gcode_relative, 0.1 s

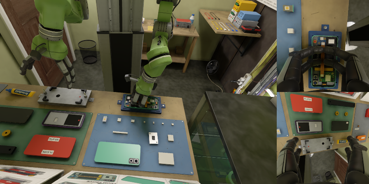R 355 -276 202, 6 -33 -94, -19 -93 31, 126, tips 18 -74 147, 18 74 147, -18 74 147, -18 -74 147. L 344 41 25, -5 -28 -96, -98 19 0, 0, tips 18 7 130, 18 -6 130, -18 -11 132, -18 10 131. Base. Camera 797 -47 550, -69 15 -71, 14 99 7

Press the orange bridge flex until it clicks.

G4 P0
